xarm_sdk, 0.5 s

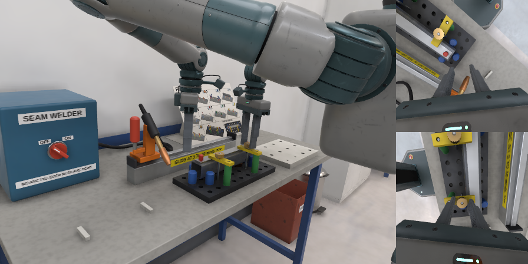R 453 -116 122, 0 0 -100, 97 -26 0, 39. L 494 155 157, 0 0 -100, -70 71 0, 44. Base. Camera -98 726 444, 67 -69 -28, -71 -71 6
right.set_servo_cartesian([452.6, -115.7, 121.6, -179.9, 0.0, 75.2])
right.set_gripper_position(259)
left.set_servo_cartesian([493.7, 155.3, 157.2, 180.0, 0.0, -135.5])
left.set_gripper_position(293)
base.move(0.0, 0.0, 0.0)

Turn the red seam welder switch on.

right.set_servo_cartesian([452.8, -116.2, 121.0, -179.9, -0.1, 75.2])
right.set_gripper_position(0)
left.set_servo_cartesian([493.7, 155.3, 157.1, 179.9, 0.1, -135.5])
